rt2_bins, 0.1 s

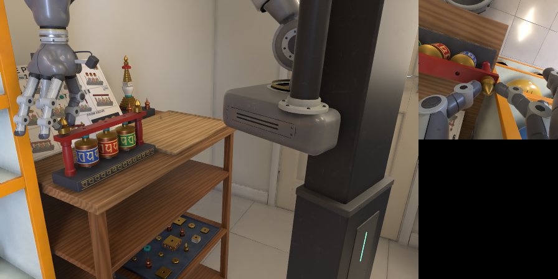R 398 453 179, -3 4 -100, -55 83 5, 21, tips 0 -23 176, 30 95 176, 0 20 178, -30 97 176. Base. Camera -381 669 396, 71 -62 -34, -65 -76 2

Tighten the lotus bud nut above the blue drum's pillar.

0 128 128 128 128 128 167 215 128 128 128 128 128 128 128 128 128 128 128 128 128 128 128
